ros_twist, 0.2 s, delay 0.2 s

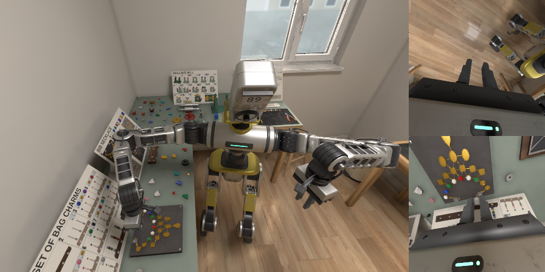R 427 -363 147, 1 -6 -100, 97 23 0, 14. L 341 214 317, 0 -1 -100, -87 -49 1, 24. Base. Camera 734 -51 877, -77 -12 -63, -15 99 -1

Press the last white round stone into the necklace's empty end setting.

right_twist: {linear: {x: 0.087, y: -0.033, z: -0.157}, angular: {x: 0.00, y: 0.00, z: 0.00}}
right_gripper: {position: 0.000}
left_twist: {linear: {x: 0.000, y: 0.000, z: 0.000}, angular: {x: 0.00, y: 0.00, z: 0.00}}
left_gripper: {position: 0.024}
cmd_vel: {linear: {x: 0.000, y: 0.000}, angular: {z: 0.00}}
